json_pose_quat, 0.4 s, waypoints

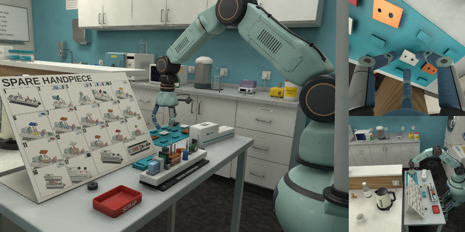R 556 -107 36, 0 0 -100, 0 100 0, 42, tips 0 -29 147, 25 14 147, -25 15 147. Base. Camera -75 800 327, 53 -82 -22, -83 -55 4
{"arm": {"position": [0.556, -0.107, 0.036], "rotation": [0.002, 0.002, 1.000, 0.000], "gripper": 0.042, "thumb": [0.000, -0.029, 0.147], "index": [0.025, 0.014, 0.147], "middle": [-0.025, 0.015, 0.147]}, "base": [0.000, 0.000, 0.000]}

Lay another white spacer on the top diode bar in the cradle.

{"arm": {"position": [0.557, -0.104, 0.016], "rotation": [0.001, -0.005, 1.000, 0.000]}}
